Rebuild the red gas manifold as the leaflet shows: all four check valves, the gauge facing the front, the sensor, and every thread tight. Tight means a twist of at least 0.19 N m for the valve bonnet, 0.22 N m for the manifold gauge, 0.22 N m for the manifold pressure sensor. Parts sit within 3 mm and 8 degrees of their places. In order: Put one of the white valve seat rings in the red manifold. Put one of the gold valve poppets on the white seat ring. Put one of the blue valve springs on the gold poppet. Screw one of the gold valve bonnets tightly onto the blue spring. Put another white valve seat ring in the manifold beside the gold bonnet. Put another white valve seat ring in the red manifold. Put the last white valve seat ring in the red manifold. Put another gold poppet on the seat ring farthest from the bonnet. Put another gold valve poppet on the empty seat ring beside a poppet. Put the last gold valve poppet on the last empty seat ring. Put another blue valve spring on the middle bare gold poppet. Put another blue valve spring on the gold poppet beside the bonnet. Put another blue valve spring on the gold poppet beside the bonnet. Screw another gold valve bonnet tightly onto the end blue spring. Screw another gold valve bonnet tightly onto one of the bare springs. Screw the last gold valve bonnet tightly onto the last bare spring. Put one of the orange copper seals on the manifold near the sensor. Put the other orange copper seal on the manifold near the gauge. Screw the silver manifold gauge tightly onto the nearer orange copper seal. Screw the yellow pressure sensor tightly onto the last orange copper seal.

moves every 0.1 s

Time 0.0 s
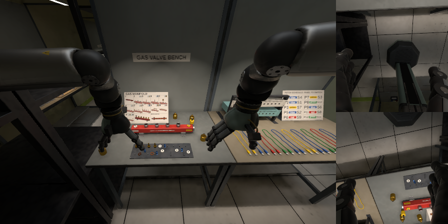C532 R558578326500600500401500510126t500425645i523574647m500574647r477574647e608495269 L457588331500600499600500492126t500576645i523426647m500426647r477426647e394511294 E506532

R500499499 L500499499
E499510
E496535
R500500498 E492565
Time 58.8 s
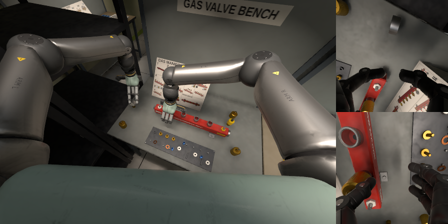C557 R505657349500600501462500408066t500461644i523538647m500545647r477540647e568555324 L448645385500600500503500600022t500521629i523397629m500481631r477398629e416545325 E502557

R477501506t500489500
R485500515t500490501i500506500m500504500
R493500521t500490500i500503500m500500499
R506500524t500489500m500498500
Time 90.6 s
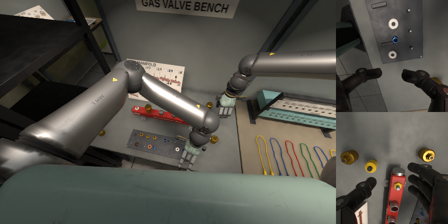C557 R581644349500600499497499400055t500463644i523535646m500536647r477536647e622533299 L533661294501600499545500589030t500525628i523399630m500477630r477398629e475561323 E503557

hold
hold
hold
hold
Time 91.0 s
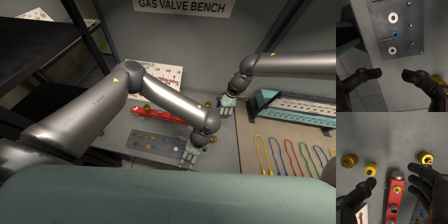C557 R580644349499600500496500400055t500463644i523535646m500536647r477536647e619533300 L532661295500600500545500589030t500525628i523399630m500477630r477398629e472561324 E502557

hold
L499514498t500501500
L500530498
L500538498
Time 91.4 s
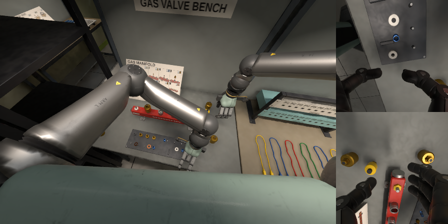C557 R581644349499600500496500400055t500463644i523535646m500536647r477536647e620533299 L532668294500600499545501589031t500525628i523399630m500477630r477398629e474565322 E502557

L499536499
L497522499
hold
hold
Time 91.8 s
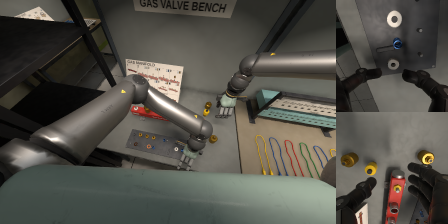C557 R581644349499600500496500400055t500463644i523535646m500536647r477536647e619533299 L532678294500600499545501589031t500525629i523399630m500477630r477398629e474572321 E502557

hold
L500499499
hold
L500499499
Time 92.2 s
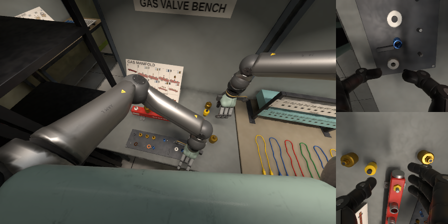C557 R581644349499600500496500400055t500463644i523535646m500536647r477536647e619533299 L532678294500600500545501589031t500525629i523399630m500477630r477398629e474572321 E502557

L500499499
L500499499
hold
hold
L500507499
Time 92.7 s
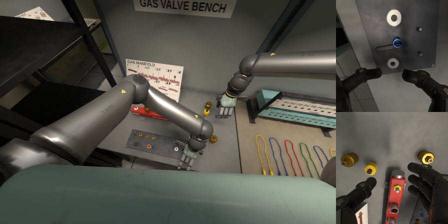C557 R581644349499600500496500400055t500463644i523535646m500536647r477536647e620533299 L532678294500600499545501589031t500525629i523399630m500477630r477398629e474572321 E502557

L501514499e499515496
L501516499e496521495
L500515500e497517495
L499512499
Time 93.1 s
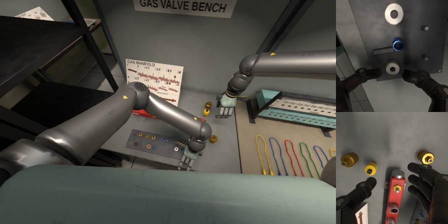C557 R581644349499600500496500400055t500463644i523535646m500536647r477536647e619533299 L533685294500600499545501589031t500525629i523399630m500477630r477398629e474579319 E502557

L499509499
hold
hold
L499499499
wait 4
L498500499
hold
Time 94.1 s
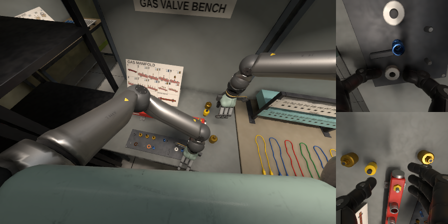C557 R581645349499600500496500400055t500463644i523535646m500536647r477536647e619533299 L533688294500600499545501589031t500525629i523399630m500477630r477398629e474580318 E502557

hold
L499499499m500499501
hold
Lt500496500m500503500
L499499499500499499500t500495500i500499499m500505500
hold
L499499499500500500500t500497500m500505500
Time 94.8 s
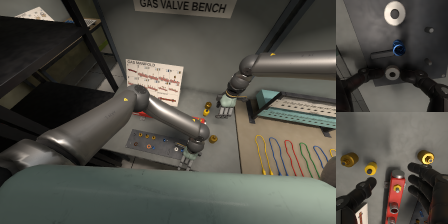C557 R581645349499600500496500400055t500463644i523535646m500536647r477536647e619533299 L533688294500600499544500590024t500522628i523399631m500480630r477398629e473580318 E502557

Lt500498500m500505500
Lt500500501m500502500
Lt500500499i500499499m500502499r500501501
Lt500499498i500502502m500504497r500504504
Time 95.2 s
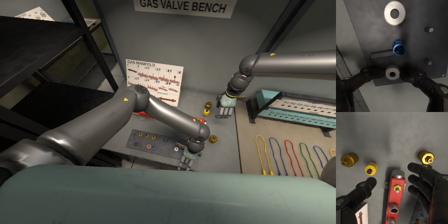C557 R581645349499600500496500400055t500463644i523535646m500536647r477536647e619533299 L533688294500600499545501589021t500521629i523399631m500482631r477398629e474580318 E502557

Li500505504r500506505
Lt500497499i500506505m500505498r500506505
L499497499i500506504m500504499r500506505
L499494499i500505503r500507505
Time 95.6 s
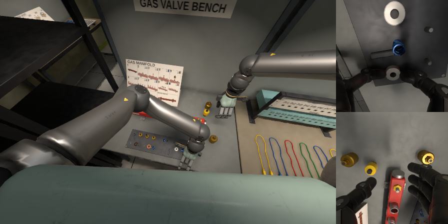C557 R581645349499600500496500400055t500463644i523535646m500536647r477536647e619533299 L533687294500600499545501589020t500521628i523406636m500484630r477404635e474580318 E502557

L498486501t500497499i500504503m500504499
L496475505500499500500i500506504
L492466516500497500500t500496499r500505503
R499499499 L486461532500495500500i500502501r500505503
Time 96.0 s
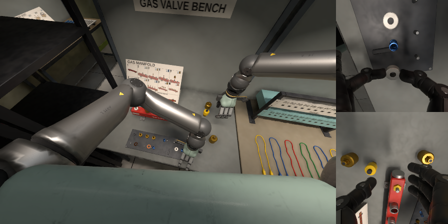C557 R581645349499600500496500400055t500463644i523535646m500536647r477536647e619533300 L531678298500600500543500590019t500521628i523412641m500484630r477411639e470574322 E502557

L482462545500493500500i500501501m500505498r500505503
L479469553500493500500
L478477558500493500500
L478482559500493500500i500497498r500502501
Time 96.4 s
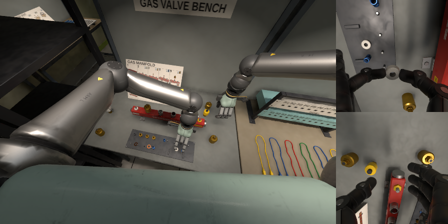C557 R581645349499600500496500400055t500463644i523535646m500536647r477536647e620533299 L523664320500600500533500594019t500520629i523413641m500483630r477415642e457563327 E502557

L478485561500493500500
L477489561500494501500
L478493556501494500500
L482496545501495500500
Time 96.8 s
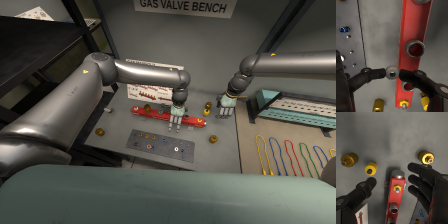C557 R581645349499600500496500400055t500463644i523535646m500536647r477536647e620533299 L513659347500600499524501597019t500520629i523410639m500483630r477417643e449558329 E502557

L487498530501497500500
L494499512
L498499501
hold
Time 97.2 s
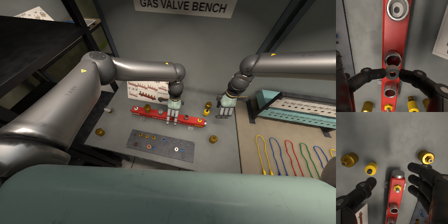C557 R581645349499600500496500400055t500463644i523535646m500536647r477536647e620533299 L510659355500600500521500598019t500520629i523409639m500483630r477417643e449558329 E502557

hold
hold
L497508500
L495516502
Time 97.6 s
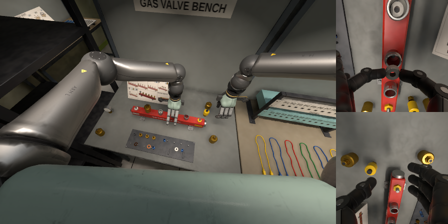C557 R581645349499600500496500400055t500463644i523535646m500536647r477536647e620533299 L510660355500600500521500598019t500520629i523409639m500483630r477417643e449558329 E502557

L496514501
L499506499
L499502498
hold
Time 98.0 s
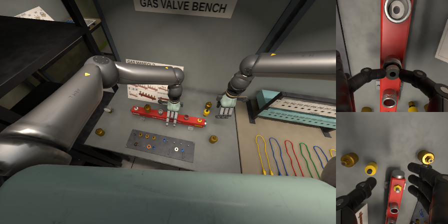C557 R581645349499600500496500400055t500463644i523535646m500536647r477536647e620533299 L509665355500600500521500598019t500520629i523409639m500483630r477417643e449561328 E502557

hold
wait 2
L499500499
L499501499
L499502498
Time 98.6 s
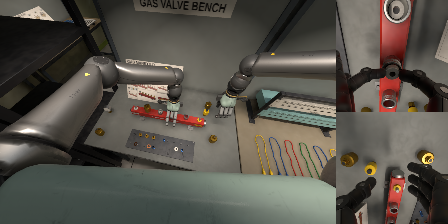C557 R581645349499600500496500400055t500463644i523535646m500536647r477536647e620533299 L509665355500600500521500598019t500520629i523409639m500483630r477417643e449561328 E502557

Le503498500
hold
hold
L499499499500499500500
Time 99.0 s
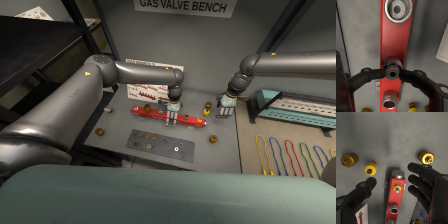C557 R581644349499600500496500400055t500463644i523535646m500536647r477536647e620533299 L509665355500600500521500598019t500520629i523409639m500484630r477417643e449560328 E502557

hold
hold
Lt500498499m500504499r500501500
Lt500499500m500501500
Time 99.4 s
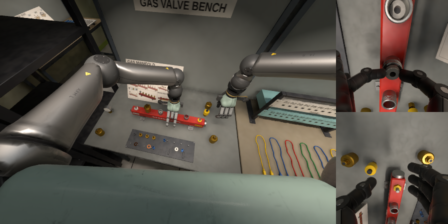C557 R581644349499600500496500400055t500463644i523535646m500536647r477536647e620533299 L509665355500600500520500598019t500520629i523409639m500483630r477418643e450560328 E502557

Lt500501500m500499500r500499500
Lr500499500
Lt500501500m500499500
Lt500501500m500499500
Lt500504500m500497500
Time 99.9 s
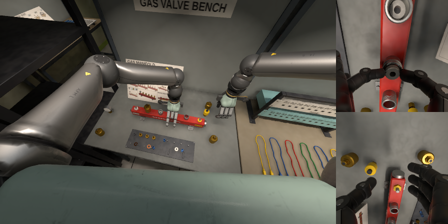C557 R581644349499600500496500400055t500463644i523535646m500536647r477536647e620533299 L509665355500600500520500598022t500522629i523409639m500482630r477416643e450560328 E502557

L498499499t500506501i500496497m500493500r500494496
L498497499t500504500i500494495r500488492
L499494499i500495496r500487491
L499492499m500499500r500488491
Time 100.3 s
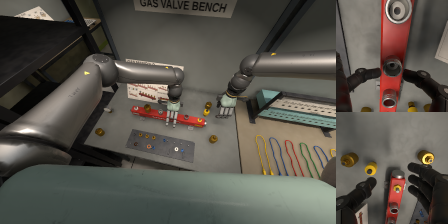C557 R581644349499600500496500400055t500463644i523535646m500536647r477536647e620533299 L509664355500600500520500598033t500526629i523407638m500475630r477405635e449560329 E502557

L499491496i500491492r500492494
L501492482i500490492r500495496
L502493465r500497498
L503499450i500493494
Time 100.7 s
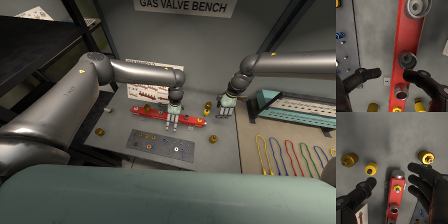C557 R581644349499600500496500400055t500463644i523535646m500536647r477536647e620533299 L510661345500600500520500598033t500526629i523399631m500476630r477398629e447558329 E502557

L504506441499500500500t500499500i500497497
L505512439
L505517439r500499499
L505522443e513519496
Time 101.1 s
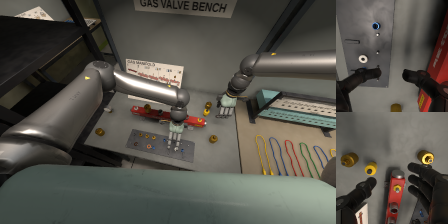C557 R581644349499600500496500400055t500463644i523535646m500536647r477536647e620533299 L513667319500600500520500598032t500526629i523398629m500476630r477399631e447565328 E502557

L504526446r500498498
L503525457
L502523469
L501513484
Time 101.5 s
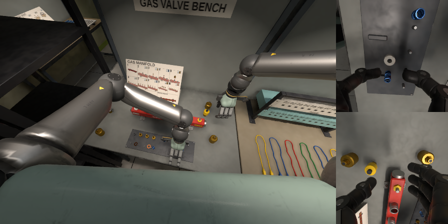C557 R581644349499600500496500400055t500463644i523535646m500536647r477536647e620533299 L515678303500600500520500598032t500526629i523397629m500476630r477399631e453574326 E502557

L499504494
hold
hold
L498506499
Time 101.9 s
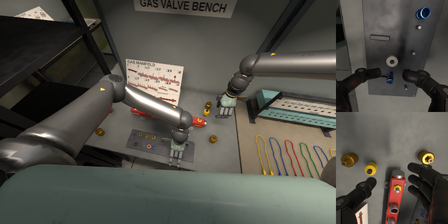C557 R581644349499600500496500400055t500463644i523535646m500536647r477536647e620533299 L515678302500600500521500598032t500526629i523397629m500476630r477399631e453575325 E502557

L497514499
L497517499
L498516499
L499512500
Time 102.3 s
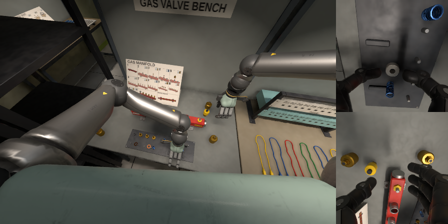C557 R581644349499600500496500400055t500463644i523535646m500536647r477536647e620533299 L514686302499600499521501598032t500526629i523397629m500476630r477399631e453579324 E502557

L500508499
L499504499
L499501499
hold
hold
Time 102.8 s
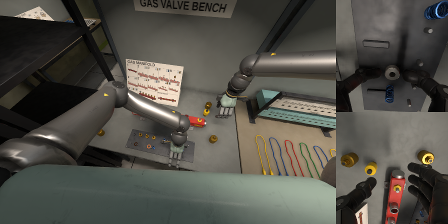C557 R581644349499600500496500400055t500463644i523535646m500536647r477536647e620533299 L514688302500600499521501598032t500526629i523397629m500476630r477399631e454581323 E502557

Lt500499500m500501500r500498498
L499499499500499499500t500495500m500505500
hold
L499499499500500500500m500505500
Lt500497500m500505500
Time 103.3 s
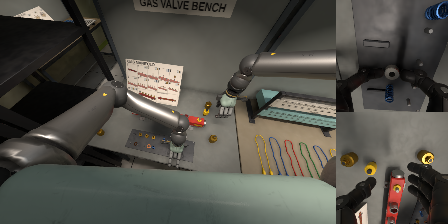C557 R581644349499600500496500400055t500463644i523535646m500536647r477536647e620533299 L514687302500600499520501598023t500522629i523397629m500480630r477400631e453581323 E502557

Lm500505500
Lt500502500m500501500
Lt500500498i500503502m500503498r500499499
Lt500498498i500506505m500504497r500503502
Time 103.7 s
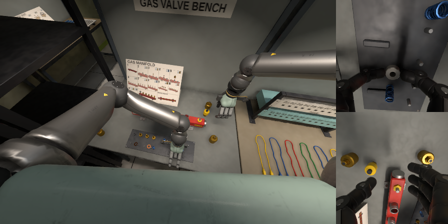C557 R581644349499600500496500400055t500463644i523535646m500536647r477536647e620533299 L514687302500600499520501598022t500522629i523398630m500483631r477400631e453581323 E502557

L499499499t500496498i500506505m500505498r500505504
L499496499i500506505r500505504
L499491500i500506505r500503502
L499482502i500507505
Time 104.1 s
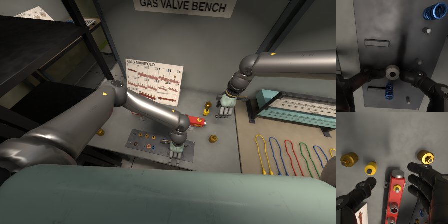C557 R581644349499600500496500400055t500463644i523535646m500536647r477536647e620533299 L514686303500600499520501598020t500521628i523405636m500483630r477408638e453580324 E502557

L501474505t500497499i500507504
L505467515i500506504m500505498r500498499
L510462525i500506504
L514465536i500506503e510463507
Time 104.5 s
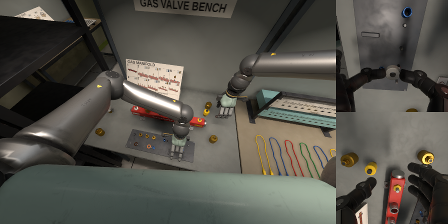C557 R581644349499600500496500400055t500463644i523535646m500536647r477536647e620533299 L517672310500600499520500598019t500521628i523413641m500484630r477410639e453571326 E502557

L517470544i500503501e517461505
L519475549501501500500i500502501e517470502
L519481550
L520486552
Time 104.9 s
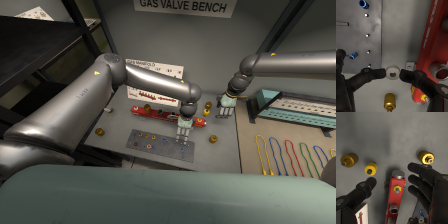C557 R581644349499600500496500400055t500463644i523535646m500536647r477536647e620533299 L525661330500600500521500598019t500521628i523417643m500484630r477409638e459558328 E502557

L519489550
L515493541
L512496531
L506498516
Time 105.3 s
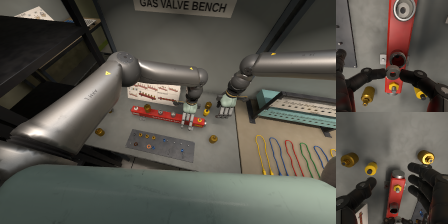C557 R581644349499600500496500400055t500463644i523535646m500536647r477536647e620533299 L532658349500600499521501598019t500521628i523417643m500484630r477409638e470556325 E502557

L500499504
hold
L498499499
L498500499
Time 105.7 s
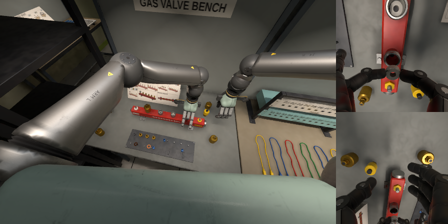C557 R581644349499600500496500400055t500463644i523535646m500536647r477536647e620533299 L532658351500600499521500598019t500521628i523417643m500484630r477409638e471556325 E502557

L497503499
L494506498
L494508498
L495509498
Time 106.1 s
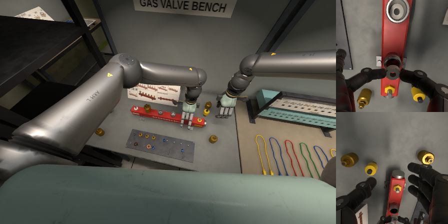C557 R581644349499600500496500400055t500463644i523535646m500536647r477536647e620533299 L531661350500600499520500598019t500521628i523417643m500484630r477409638e469557325 E502557

L497508498
L499505499
hold
hold
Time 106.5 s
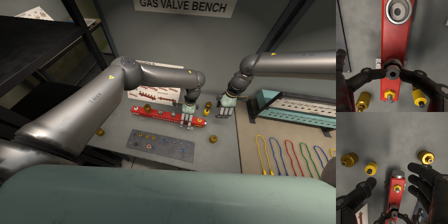C557 R581644349499600500496500400055t500463644i523535646m500536647r477536647e620533299 L531664350500600499520500598019t500521628i523417643m500484630r477409638e470559325 E502557

hold
hold
L498499499
L498500499
L498501498
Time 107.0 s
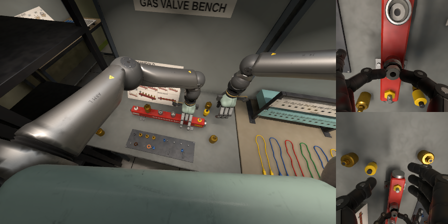C557 R581644349499600500496500400055t500463644i523535646m500536647r477536647e620533299 L530664350500600500520500598019t500521628i523417643m500484630r477409638e470559325 E502557

L498501498
hold
L499500499
hold
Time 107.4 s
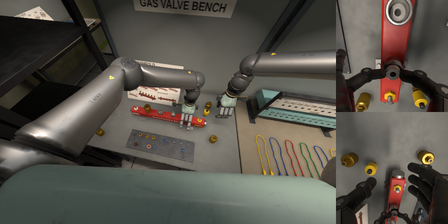C557 R581644349499600500496500400055t500463644i523535646m500536647r477536647e620533299 L530665350500600500520500598019t500521628i523417643m500484630r477409638e469560325 E502557

hold
L500499499
L501500499
L500501498
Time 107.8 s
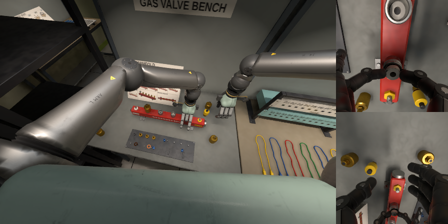C557 R581644349499600500496500400055t500463644i523535646m500536647r477536647e620533299 L531665350500600499521500598019t500521628i523417643m500484630r477409638e470560324 E502557

L499501498
hold
hold
hold
Lt500498500m500503499
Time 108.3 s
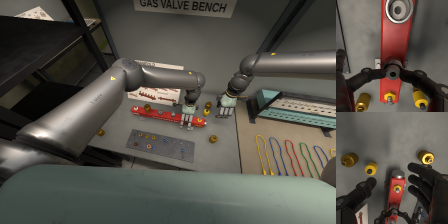C557 R581644349499600500496500400055t500463644i523535646m500536647r477536647e620533299 L531665350500600500520500598019t500521628i523417643m500484630r477409638e470560324 E502557

L499499499500499500500t500499500m500501500
Lt500501500m500499500
hold
Lt500502500m500499500
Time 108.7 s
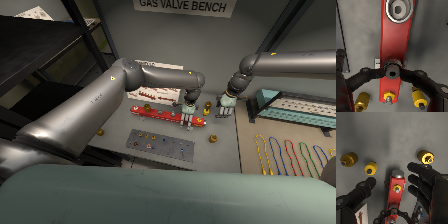C557 R581644349499600500496500400055t500463644i523535646m500536647r477536647e620533299 L531665350500600499520501598022t500522629i523417643m500482630r477409638e470560324 E502557

Lm500499500
Lt500505500m500496500
L498499499500501500500t500503500
L498497499
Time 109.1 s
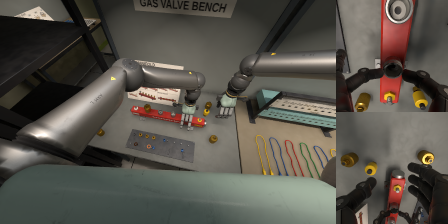C557 R581644349499600500496500400055t500463644i523535646m500536647r477536647e620533299 L531665350500600499521501598028t500525629i523417643m500479630r477409638e470560324 E502557

L499494499i500493496m500498500r500496497
L499492498t500499500i500487492r500493495
L497492497i500487491m500499500r500493495
L486492492500498500500i500489492r500495495
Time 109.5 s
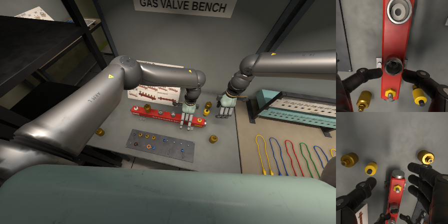C557 R581644349499600500496500400055t500463644i523535646m500536647r477536647e620533299 L530662350500600499520500598029t500525629i523405635m500478631r477403634e469559325 E502557

L473492485500496500500i500492493r500496496
L460496478500495500500i500494495r500495496
L452501473500494500500
L449504471500493500500e449502504
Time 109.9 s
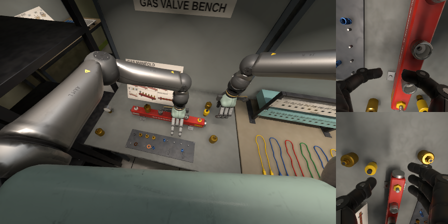C557 R581644349499600500496500400055t500463644i523535646m500536647r477536647e620533299 L513661340500600500512500599029t500524629i523398630m500478631r477397629e451558329 E502557

L449507471499493500500e452502501
L450509471499493500500
L452511472499494500500
L453513474499494500500
